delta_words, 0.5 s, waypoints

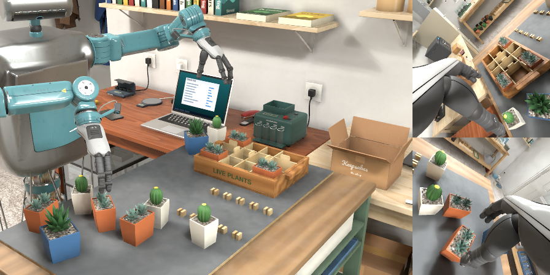R -256 551 1100, 0 100 0, 36 0 -93, 84, tips 15 -3 124, 21 96 125, 4 96 125. L 25 431 1630, 0 100 0, -80 0 60, 96, tips 15 12 123, 21 -106 124, 4 -106 125. Base. Camera 695, 0 37 93, 100 -1 0

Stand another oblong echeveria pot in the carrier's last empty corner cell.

R left 2 down 71 near 3 tipaway 0 open 1t500500500i500500500m500500500 L right 0 B500500500
